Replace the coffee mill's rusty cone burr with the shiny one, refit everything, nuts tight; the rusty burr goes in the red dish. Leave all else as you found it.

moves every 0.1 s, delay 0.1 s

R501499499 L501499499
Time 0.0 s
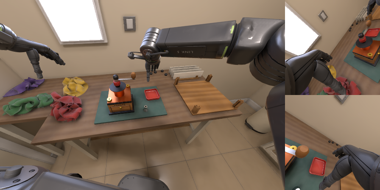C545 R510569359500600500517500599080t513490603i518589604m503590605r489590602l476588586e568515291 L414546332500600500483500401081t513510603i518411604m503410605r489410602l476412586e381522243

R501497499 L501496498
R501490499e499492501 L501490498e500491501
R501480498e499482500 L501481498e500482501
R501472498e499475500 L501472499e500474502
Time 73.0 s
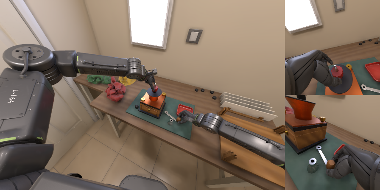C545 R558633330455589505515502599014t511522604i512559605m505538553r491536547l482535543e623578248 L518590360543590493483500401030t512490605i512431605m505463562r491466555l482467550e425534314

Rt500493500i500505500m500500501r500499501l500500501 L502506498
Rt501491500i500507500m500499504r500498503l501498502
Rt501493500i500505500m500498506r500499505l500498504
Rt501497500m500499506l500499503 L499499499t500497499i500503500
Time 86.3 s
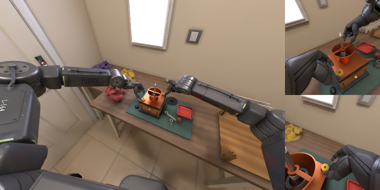C545 R539606365461590518542500591020t512517604i513562605m506537562r492534555l482533550e603569283 L500606355537590478448500414020t513483604i513438605m505464563r492466556l483467550e410543308

R493516501 L507516494500501500500
R495512500 L506512495
hold
Rt500502500i499499500 Lt500498500i500503500
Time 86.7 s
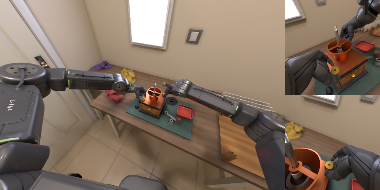C545 R537610365461590518542500591020t512517604i513562605m506537562r492534555l482533550e601571284 L502610354537590477448500415020t513483604i513438605m505464563r492466556l483467550e412545309

R500500499t500504500i499497500 L500500498t500495500i500505500
Li500506500
Rt500504500i500496500 Lt500496500i500506500
Ri500496500 Lt500501500i500506500
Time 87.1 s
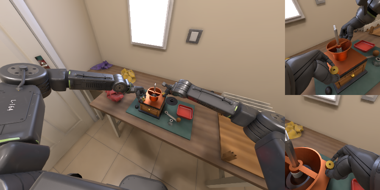C545 R537611365461590518542500591014t513521604i512559605m506537562r492534555l482533550e601571284 L502611354537590477448500415013t513480604i513443606m505464563r492466556l483467550e412545309

Rt500503500i500496500 Li500504500
Rt500498500i500496500 Lt500495499i500506498m500500499
Rt500499500i501500500 Lt500489498i501510497m500500497r500500497l500500498
Rt500506499i501495499m500500499l500500499 Lt501493499i501506498
Rt501512497i502490497m500500497r499500498l501500498 Li501506498m500500497l500500498
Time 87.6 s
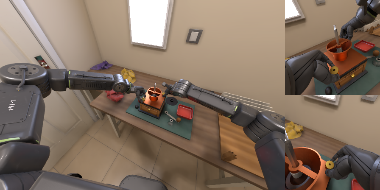C545 R537611365461590518542500591013t513521604i513556605m506537562r492534555l482533550e601571284 L502611354537590477448500415012t512479604i513446605m505464560r492466553l482467549e412545309

Rt501515496i502486496 Lm500500497r500500498l500500498
Rm500500497r500500498l501500498 Lr500500498l500500498
Rm500500497r500500498l501500498 L500499499500499500500t500494499m500500497r500500498l500500498
Rr500500498
R500499499501498500500m500500497r500500498l500500498 L500500498500498500500r500499498l500499498
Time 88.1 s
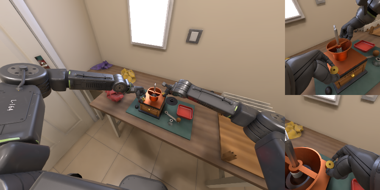C545 R537611365461590518542500591010t512523604i513555605m506537558r492534552l483533547e601571284 L502611354537590477448500415012t513479604i513445605m505464557r492466551l482467546e412545309

R500499500501491500500r500500498l500500498 L500500498500492500500m500499499
R500499500500482500500e506493497 L499500497500483501500
R500500501499468500500m500500498r500500498l500500498 L499501496500469501500
R500500501499456500500 L499500496500457501500t501494499i501508498m500500499r500499499
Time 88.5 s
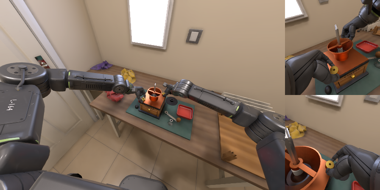C545 R537611365459590513530500596010t513523604i513555605m506537555r492534550l482533545e602570283 L501611353539590481459499409012t512478604i513445605m505463555r492465549l482466544e411545309

R500499502500448500500 L499499496501448499500t501493498i501511497l500499499
R499499503501445501500i502486496m500501498r500501499l500501499 L499498496502444499500t501492498i501513496m500500498r499499499e525518514
R498499503501445501500 L500498496502444499500t501490498i502515496r499499499e539509519
R497499502501447502500 L500499495501448500500t501488497m500499499r500499499l500500499e552491521
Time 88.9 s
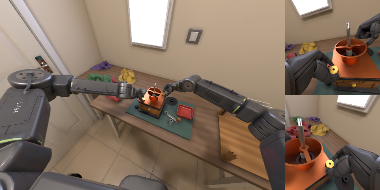C545 R537611366460591486471501596010t514524604i513555605m506538553r492534548l482533544e599569286 L502611353543590506517499401011t513478604i513445605m506463554r491464548l482465544e417551312

R497498500501455502500 L501499495501457500500i502515495e552473517
R497498499501467502500t499510498i501489497r500501499l500501500 L500499496501469501500t501490497i501512496r500500499e548462511
R498498498500486501500t500504499i501496499 L499499497500487501500t500496499i500505499e528470504
R499499497500505500500t501500500i500501500r500499500l500499500 L499498497500505501500t500501500i500499500m500501500r499500500l500500501
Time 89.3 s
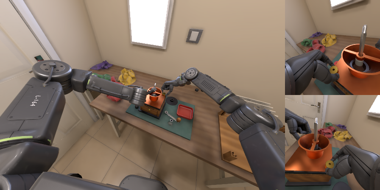C545 R537610366469590469429500571011t514523604i513555605m506538552r492535548l482534543e587570292 L502610353536590526560500420011t513477604i513445605m506462553r492464547l482465543e432541316

R501499496500526499500t500499500i500501500r500499501l500499500 L498499499499525501500t500501500r500500501e480491493
R501499495500542498500t500499500i500502500 L498499500500540501500t500502500i500499500
R501499494500552499500t500498500i500502500 L498499502500550500500t500503500i501499500e458494484
R500499493501555501500t500496500i500503500e530492479 L499499502500555500500t500505500i501495500m500500501e459499483
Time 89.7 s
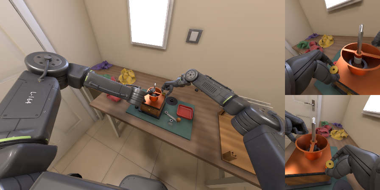C545 R537611366463591480455502589014t514521604i513558605m506538552r492534548l482533543e599568286 L502611353541590515534500406014t513479604i513443605m506463553r491464548l481465544e422539313

R499499494501554502500e517501486 L499499502499555500500t500504500i500495500m500500505r500500502l500500502e468500486
R499499495502553502500t499501500i500499500m499498510r500500507l501499506 L499500502499553500500t500498500i499502500m500500509r500502507l501502506e482499491
R500497498502546501500t499505500i500496500l501499507 L500498503500545499500t500494500i499505500l501502506e495494496
R500497499502537501500 L501496504502536497500t500495500e502496500
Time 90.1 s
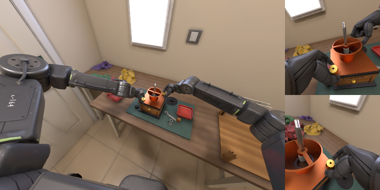C545 R537611365458590506516501599016t513520604i513560605m505536557r492534552l482533547e603569283 L501612353540591486472497404017t513482604i513440606m506463560r492465553l482467548e415538310

R500498499501524501500t500504500i500501500m500501503 L502496503502522497500t500496500i500501499e502501501
Rt500501500i500499500 Lt500496500e499506501
R500499499500504500500t501507498i501493498m500501499r500500499l500501499 Lt500498500i500504500
R500499500500500500500t501512497i501487497m500500497r500500497l500500498 L500499499500500500500t500492498i501509498m500500499r500500499l500500499e497507500
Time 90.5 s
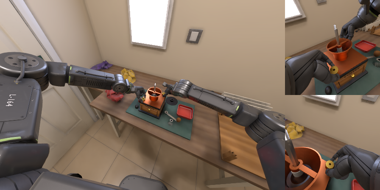C545 R537610365460590518542500591013t512522605i513559605m505536562r492534555l482532550e601570284 L502611354537590477448500414013t513478605i513442605m506463562r492466555l482467550e415539310

R500500500500493500500t502513497i501488497 L500500498500493500500t501487496i502514496m500500497r500500497l500500498e497509500
R500500500500484500500t502512497m500500497l501500498 L499501497500485501500t501485496i502514496l501500498
R500500501499470499500t502513497m500500497r500500498l501500498 L499501496500472501500m500500497l501500498
R500500501499458499500t501508498i501494499r499500498 L499500496500459501500t502486496i502514496m500500497r500500498l501499498
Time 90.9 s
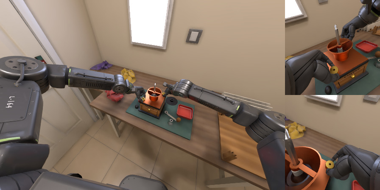C545 R537611365459590514531500595010t512523604i513556605m505537559r492534552l483533548e602569283 L501611353539590481457499410010t512477604i513445605m506463560r492466553l482467548e412542309

R500500503500449500500t501506499i501494499m500500497r499500498l500500498 L499500496501449499500r500500498
R499500504501445501500t501507498i502492498r500500498l500500498 L499499497502444499500m500500497r500500498l500500498e521518513
R498499504501445501500t501508498i502489497m500500498r500500498 L500499496502445499500e537506518
R497499503501446502500t500510497i502488497m500500498r500501498l500501498 L501499495501447500500m500500498r500500498l500500498e550489520
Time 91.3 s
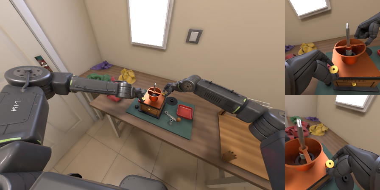C545 R538611366460591487474502596010t513524604i513557605m505537555r492534550l482533545e599569286 L501611354543590505514499401010t512476604i513445605m506463556r492466551l482467546e417548313

R496499501501454502500t499513496i501487496 L501499496501455500500m500500498r500500498e550484517
R496498499501464502500i501488497m500501499 L501500496500465501500t502488497i502513496e547477512
R497498498501477501500t500506499i501495499 L500499497500478501500t501495499i501506499e536480507
R498499497t501500500i501501500m500500501r500499501l500499501 Lt501500500i500499500m500500501r500500501l500500501
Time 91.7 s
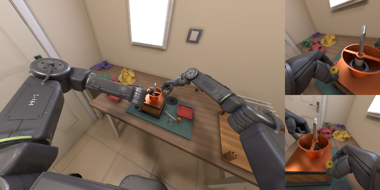C545 R537610366469590469430500571010t512523604i512556605m505537553r492535548l482534544e586570293 L502610353535590526560500420010t511477604i513445605m506463554r492466549l482466544e432541317

Rt502499500i501501500 Lt501501500
Rt501498500i500502500 L499500498t501502500i500499500
Rt501498500i500502500 Lt501502500i500498500
Rt501497500i501503500 Lt500504500i500497500
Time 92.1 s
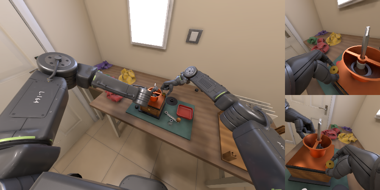C545 R537611366471590468425500566014t513521604i513559605m505537554r492534549l482533545e585570293 L501611353533590528564500424013t512479604i513443605m506463555r492466550l482466545e434541317

Ri500502500 Lt500505500i500495500m500501504r500500502l500501502
Rt500496500m500499503r500500502l501500501 Lm500500505r500501502l501501502
Rt499497500i499501500m500500505r500499502 Lt501502500m499500505r500501503l501501502
Rm500500505r500501504l500501503 Lm499500504r500500502
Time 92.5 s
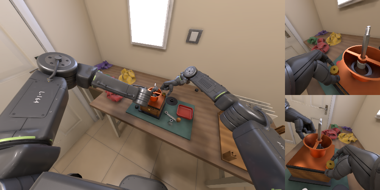C545 R537611366471590468425500566018t513518604i513561605m505536556r492534550l482533545e585570294 L501611353533590528564500423020t512483604i513438606m506463559r492467552l482467547e434541317

Rm500500504r500501503l500500503 Lr500500502l500500502
Ri500501500m500500503r500501503l500500503
Lr500500502
Rl500500501 Ll500500501
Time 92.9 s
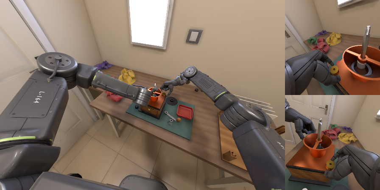C545 R537611366471590468425500566020t513516604i513563605m505536562r492534555l482533550e585570294 L501611353533590528564500423021t513483604i513437606m505464562r492467555l482468550e434541317

Rm500500501r500500501l500500501
Lr500499501
R500499499500502500500 L500499499500502500500
R500499499500508500500 L500499499501508500500
R500499499500518499500 L499499500501518500500
R501499498500533499500 L499499501500532500500e468494490
R502499496500546499500 L498499502500544500500
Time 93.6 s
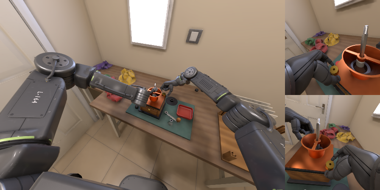C545 R537611366468590471434501576020t513516604i513563605m505536562r492534555l482533550e591570290 L501611353536590524554500416021t513484604i513437606m505464562r492466556l482468550e429540316

R502499494501553500500 L499498502500552500500
R500499493501555502500e527492481 L499499502500555499500e462500484
R498498494501554502500e513500489 L499499502500555499500e472500487
R498498496501551502500t500503500i500498500 L499499502500551499500t500497500i500504500e487496493
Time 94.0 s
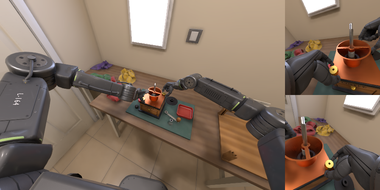C545 R538611366458591495490501599020t513516604i513563605m505536562r492534555l482533550e603567283 L502611353542591498497499400021t513484604i513437606m505464562r492466556l482468550e416539311

R499497498502544501500t500505500i500496500 L500497503501542499500t500496500i500506500e497493497
R500497499502534501500i500496500 L501496504501531498500t500496500e503497501
R500498499501520501500t500504500i500496500 L502497503501518498500t500496500i500506500e503502502
R500499499t500503500i500496500 Lt500497500i500506499e499507501
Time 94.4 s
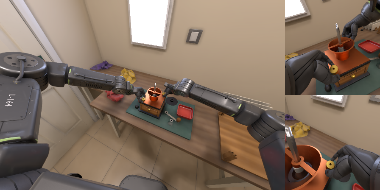C545 R537610365460590516537500593014t513521604i513559605m505536562r492534555l482533550e601570284 L502611354537590478452499412014t513480604i513442606m505464562r492466556l482468550e415538310

Rt500499500i500496500 Lt500501500i500506500
R500500499500498499500i500496500 L500499498500498500500t500499500i500502500e496509500
R500500500500491499500i500496500 L499500497500491500500t501492498i501507498m500500499r500500499l500499500e495508499
R501500500500481500500t500503500i500498500 L499500496500482501500t501486497i502512496m500500497r500500497l501499498
